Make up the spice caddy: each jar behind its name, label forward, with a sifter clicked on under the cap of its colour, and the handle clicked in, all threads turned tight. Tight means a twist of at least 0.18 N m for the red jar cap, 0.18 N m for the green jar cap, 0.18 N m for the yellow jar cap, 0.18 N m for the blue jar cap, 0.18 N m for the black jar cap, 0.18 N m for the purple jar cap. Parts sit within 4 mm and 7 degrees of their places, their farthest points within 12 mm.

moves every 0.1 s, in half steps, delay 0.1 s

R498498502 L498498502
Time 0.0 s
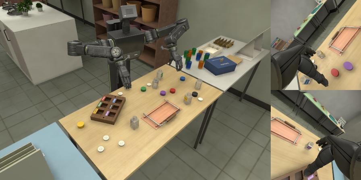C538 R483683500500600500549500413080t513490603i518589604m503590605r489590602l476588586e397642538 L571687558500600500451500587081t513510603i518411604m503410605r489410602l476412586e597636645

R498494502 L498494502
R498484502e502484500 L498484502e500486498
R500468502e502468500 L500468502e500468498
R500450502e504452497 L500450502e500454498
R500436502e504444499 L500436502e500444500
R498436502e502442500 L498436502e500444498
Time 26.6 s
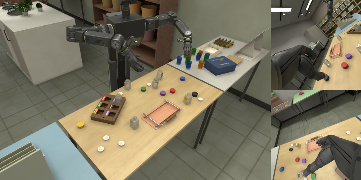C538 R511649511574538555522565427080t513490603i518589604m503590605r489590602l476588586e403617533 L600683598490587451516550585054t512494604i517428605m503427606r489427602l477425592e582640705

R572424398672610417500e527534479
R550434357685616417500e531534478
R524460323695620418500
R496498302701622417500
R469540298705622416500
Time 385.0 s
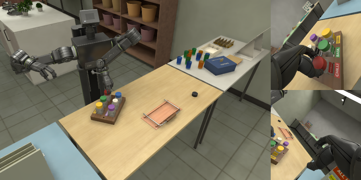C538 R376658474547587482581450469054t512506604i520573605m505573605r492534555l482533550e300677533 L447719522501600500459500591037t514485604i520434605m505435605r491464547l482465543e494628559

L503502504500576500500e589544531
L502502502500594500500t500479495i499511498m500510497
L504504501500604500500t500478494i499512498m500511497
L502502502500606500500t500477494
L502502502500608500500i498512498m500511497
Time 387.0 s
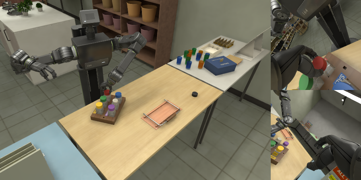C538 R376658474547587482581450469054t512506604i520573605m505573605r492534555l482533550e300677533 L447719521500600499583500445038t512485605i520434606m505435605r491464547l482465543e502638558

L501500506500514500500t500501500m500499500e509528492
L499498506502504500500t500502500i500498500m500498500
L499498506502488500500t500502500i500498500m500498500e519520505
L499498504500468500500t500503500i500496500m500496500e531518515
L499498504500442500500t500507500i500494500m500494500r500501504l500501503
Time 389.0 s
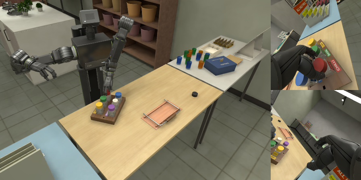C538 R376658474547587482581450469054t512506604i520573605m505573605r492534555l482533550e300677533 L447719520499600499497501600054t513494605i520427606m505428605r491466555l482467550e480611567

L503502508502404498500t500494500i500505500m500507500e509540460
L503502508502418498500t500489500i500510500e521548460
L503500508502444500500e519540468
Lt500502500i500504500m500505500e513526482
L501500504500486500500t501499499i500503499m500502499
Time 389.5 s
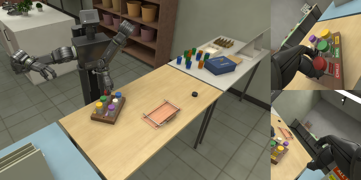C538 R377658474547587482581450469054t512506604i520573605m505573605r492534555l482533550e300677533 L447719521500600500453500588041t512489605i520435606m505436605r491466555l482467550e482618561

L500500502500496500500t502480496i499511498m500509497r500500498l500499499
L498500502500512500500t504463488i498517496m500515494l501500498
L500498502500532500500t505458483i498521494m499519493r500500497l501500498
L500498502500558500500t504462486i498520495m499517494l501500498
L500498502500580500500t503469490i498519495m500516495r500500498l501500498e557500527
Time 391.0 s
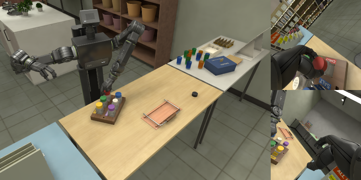C538 R376658474547587482581450469054t512506604i520573605m505573605r492534555l482533550e300677534 L446719521500600499592501540037t513486604i521436606m505438605r492465548l482465543e498619568

L501500508500606500500t501479496i498512498m500509498r500499499e527558471
L503500508502606500500t501483497i498510498m500507498e537576465
L503500506502606498500t501486497i499508498m500505498e538590463
L503502504500606498500t501489499i499506499m500504499e531602458
L505502503500596498500e522596462
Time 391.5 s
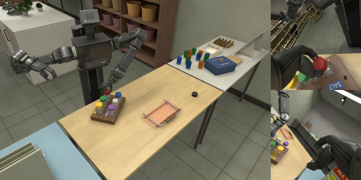C538 R377658474547587482581450469054t512506604i520573605m505573605r492534555l482533550e300677533 L446719522499600500597501474038t513487604i520437606m505438605r492464547l482465543e505634562

L505500503500580500500t500484498i499508499m500505499e508582464
L505500503500554500500t501479496i499510498m500508498
L503500504500530500500t500483497i500509498m500506498
Lt500487498i500508499m500505499
Lt500488498
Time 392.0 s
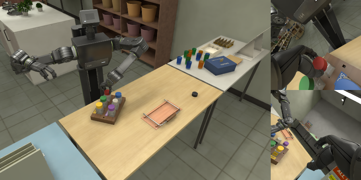C538 R376658474547587482581450469054t512506604i520573605m505573605r492534555l482533550e300677534 L447719521500600500580500441037t513487605i520436606m505438605r492464547l482465543e506644557

Lt500487498
L500500502t500486498
Lt500491499i499505499m500504499
Lt500498500i500501500m500501500
Lt500501500i500499500m500499500
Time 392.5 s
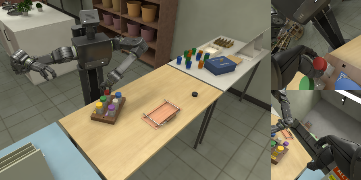C538 R376658474547587482581450469054t512506604i520573605m505573605r492534555l482533550e300677533 L447719521500600500580500440040t512488605i520435606m505436605r492464547l482465543e505644557

Lt500501500i500498500m500499500
Lt501502500i500498500m500498500
Lt501502500i500498500m500497500
Lt500506500i500493500m500492500r500500501l500500501
Lt500505500r500503503l500501504
Lt500503500r500502505
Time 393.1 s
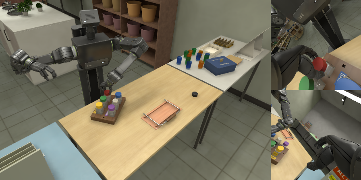C538 R377658474547587482581450469054t512506604i520573605m505573605r492534555l482533550e300677533 L447719521500600500580500440053t512494605i520428606m505428605r492466549l482466545e505644557

Lr500501503
Lr500500502l501502503
Li500500499r500501502l501501503
L501498504500496500500r500500502
L500498502500478500500r500500502
L500498502500456500500l500500501
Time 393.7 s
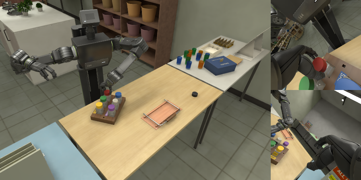C538 R377658474547587482581450469054t512506604i520573605m505573605r492534555l482533550e300677533 L447719521500600500581500441054t512494605i520427605m505428605r492467553l482467549e506644558

L502498502500430500500r500500502
L502498502498412500500
L502498502498400500500
L500498502498396500500
L500498502500394502500
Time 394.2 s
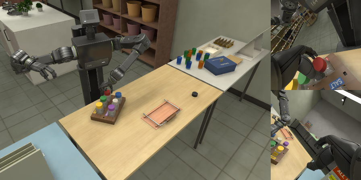C538 R377658474547587482581450469054t512506604i520573605m505573605r492534555l482533550e300677533 L447719521501600500599499490054t512494605i520427605m505428605r492467555l482468550e511636565

L500498502500394502500
L500498502500394502500
L502498502498394500500
L502498502498392500500
L504498501498392498500
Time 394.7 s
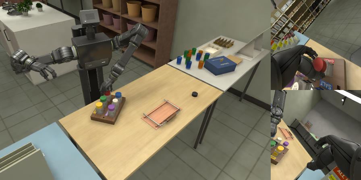C538 R377658474547587482581450469054t512506604i520573605m505573605r492534555l482533550e300677533 L446719521500600501581500559054t512494605i520427605m505428605r492467555l482468550e498618569

L506498501498392498500e383442494
L508500501498394498500e401462491
L506500501498394498500e425482487
L507500503500394498500e446498481
L505500503500392498500e471516473
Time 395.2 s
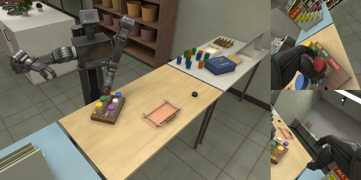C538 R376658474547587482581450469054t512506604i520573605m505573605r492534555l482533550e300677533 L447719521499600499519501598054t512494605i520427605m505428605r492467555l482468550e480611568

L503502506502398498500t500497500i500505501m500504500e498532464
L501502508502412500500t500492500i500506501m500510500e516544461
L501502508502432500500t500490500i500505500m500505500e522544464
L501500508502456500500t500497500i500505500m500505500e516532475
Lt500501500i500503500m500501500
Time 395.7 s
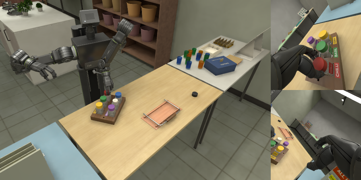C538 R377658474547587482581450469054t512506604i520573605m505573605r492534555l482533550e300677533 L447719521500600500458500591041t512487605i520433605m505435605r492467555l482468550e482617561

Lt501487498i499507499m500508498r500499499l500500499
L500498502500504500500t503470491i498515497m500515495r500500498l500500498e512508498
L500498502500522500500t505458483i498521494m500520492r500500497l501500498e541520501
L500498502500544500500t504463486i498519495m500518493l501499498e578536505
L500500502500570500500t503466488m500519493r500500498l501499498
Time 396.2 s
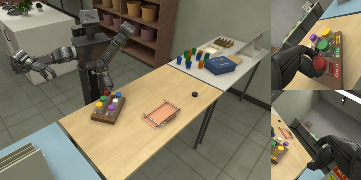C538 R376658474547587482581450469054t512506604i520573605m505573605r492534555l482533550e300677533 L447719521500600501461500592036t513484604i520435605m505437605r492467553l483467548e487620561

L500500502498588500500t502472492i498516497m499515496r500500498l500500498
L500500502498600500500t501480495i499512498m499512497r500500498l500500498
L498500502498606500500t501485497i499509499m500509498r500500498l500500498
L498500502500606500500t501490498i499507499m501507499r500500498e543494539
L500500502500608500500t500492499i499505499m501505499r500500498l500499498
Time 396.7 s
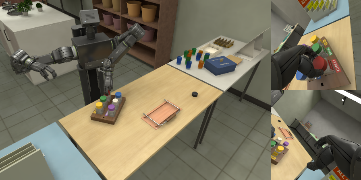C538 R377658474547587482581450469054t512506604i520573605m505573605r492534555l482533550e300677533 L447719521501600500519500598037t512486605i520436605m505438605r492467550l482467545e502623568

L501500504500608500500t500493499i500504499m500504499r500499499l500499499
L501500504500608502500t500489499i500506499m500505499
L501498504500606502500t501483497i499508499m500507498r499499500
L501498506500606502500t501476495i499512498m500511497r499499499e458488479
L499498506500606502500t502475494m500512497l500499499e477510472
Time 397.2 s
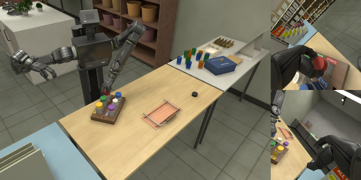C538 R376658474547587482581450469054t512506604i520573605m505573605r492534555l482533550e300677533 L447719521500600499584500554037t512487604i520436605m505438605r491465548l482466544e497619569

L499500506502608500500t501476495m500511497r500499499e500534467
L501500506502608500500t501478495i498511498m500510497r500499499e518554464
L503500506502608498500t501480496i498509498m500509497r500499499e530570462
L505500505500606498500t501483497i499508499m500507498e534582462
L505500505500602498500t501484497i499507499e530590460
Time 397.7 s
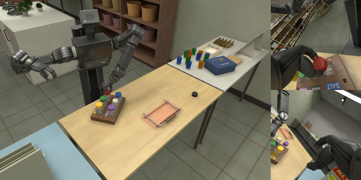C538 R377658474547587482581450469054t512506604i520573605m505573605r492534555l482533550e300677533 L446719521499600500599501489037t512487605i520437605m505439605r491464547l482465543e500628562

L505500503500588500500t501485497m500506498e522586464
L505500503500568500500t500486498e513572471
L504500501500542500500
L503500504t500483497i499508499m500507498
Lt501481497i499509499m500508498
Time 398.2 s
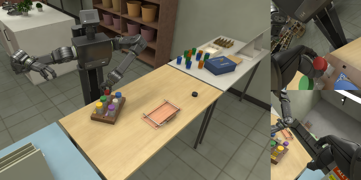C538 R376658474547587482581450469054t512506604i520573605m505573605r492534555l482533550e300677533 L447719521500600500581500441037t512487605i520436605m505438605r491464547l482465543e503641557

Lt501481496
Lt501482496
Lt500484497
Lt500485497i500508498m500507498
Lt500490499i500505499m500505499
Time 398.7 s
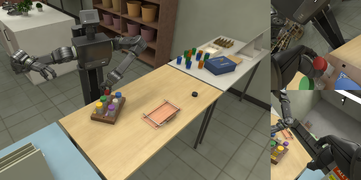C538 R376658474547587482581450469054t512506604i520573605m505573605r492534555l482533550e300677533 L447719521500600500580500440037t512487604i520436606m505438605r491464547l482465543e503641557

Lt500498500i500501500m500501500e504510497
Lt500501500i499499500m500499500
Lt500501500i499498500m500498500
Lt500501500i500498500m500498500
Lt500502500i500498500m500498500
